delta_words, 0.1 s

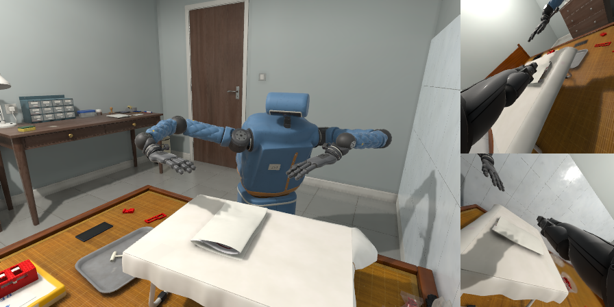R -192 364 873, 34 89 -31, 67 -46 -58, 28, tips 58 103 74, 33 143 96, 6 153 101, -22 144 97. L 310 387 924, -26 96 -11, 88 28 39, 28, tips 58 -103 74, 33 -143 97, 6 -153 102, -22 -144 97. Camera 732, 0 28 96, 100 -1 0

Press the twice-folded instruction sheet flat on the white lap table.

R left 6 up 9 away 18 tipaway 0 open 1i500500500r500500500 L right 13 up 11 away 13 tipaway 0 close 1t500500500i500501500m500501501r500500500
